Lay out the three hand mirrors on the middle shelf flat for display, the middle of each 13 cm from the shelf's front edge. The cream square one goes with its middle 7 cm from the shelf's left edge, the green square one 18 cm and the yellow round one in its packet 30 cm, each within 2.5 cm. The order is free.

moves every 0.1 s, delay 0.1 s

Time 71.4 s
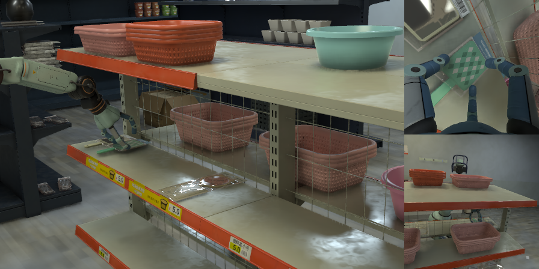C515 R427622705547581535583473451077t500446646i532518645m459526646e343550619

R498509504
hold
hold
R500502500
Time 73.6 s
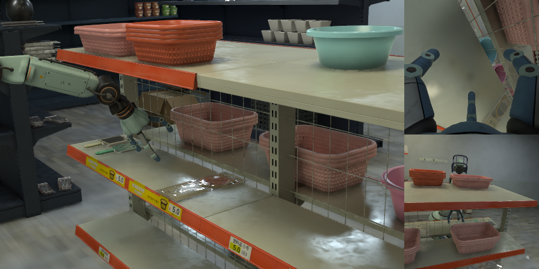C515 R461617660549579536582471451128t500428646i562536647m438536647e352547607

R533500463500500499500
R534500463
R535500463500500499500
R535500463
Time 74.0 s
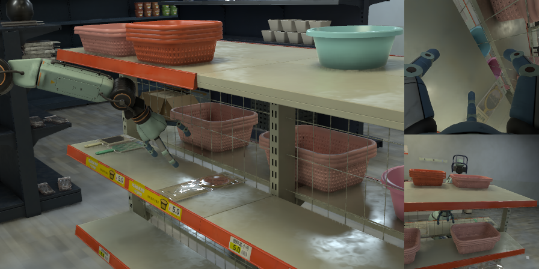C515 R476617644550579536582470451128t500428646i562536647m438536647e363551604

R536500464
R536500465500501498500
R536501465
R535500466500500499500
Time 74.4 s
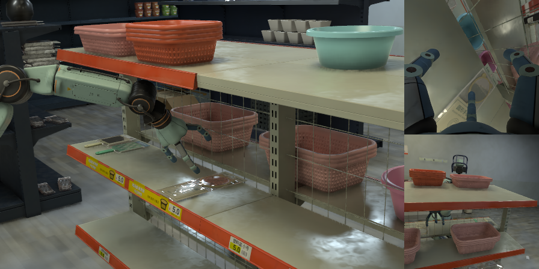C515 R492617628551578536581469450128t500428646i562536647m438536647e376557599

R532501470
R527501475
R520500481499500500500
R514500487
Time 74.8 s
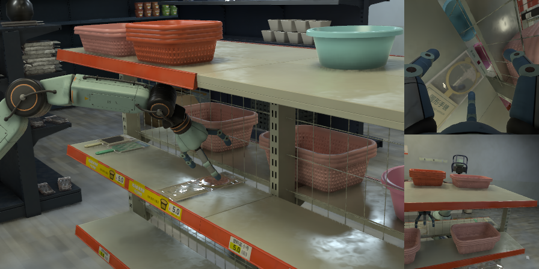C515 R506617616551578536582469451128t500428646i562536647m438536647e388566593

R508500494
hold
R500500500
hold
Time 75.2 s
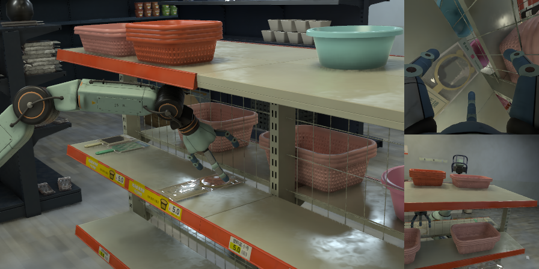C515 R509618613551579535582469451128t500428646i562536647m438536647e390567592

hold
R500504501
R499509501
R499512500
